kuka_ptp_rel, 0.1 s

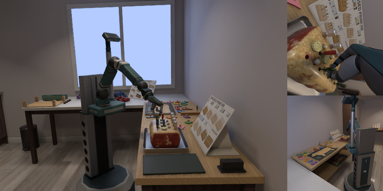R joints 1 30 94 10 -44, 723 -25 167, 27 -42 -87, 84 54 0, 4, tips 16 32 125, 16 57 125, 7 45 65. Torso joints 605. Base. Camera 1600 -1006 559, -70 69 -19, 71 71 -3

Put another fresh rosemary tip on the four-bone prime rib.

PTP_REL {A1 0.05, A2 0.01, A3 -0.02, A4 0.02, A5 -0.03}
GRIP(1.3)
SET_thumb({thumb_x -0.5, thumb_y -3.5, thumb_z 0.5})
SET_index({index_x -0.1, index_y 3.1, index_z 0.6})
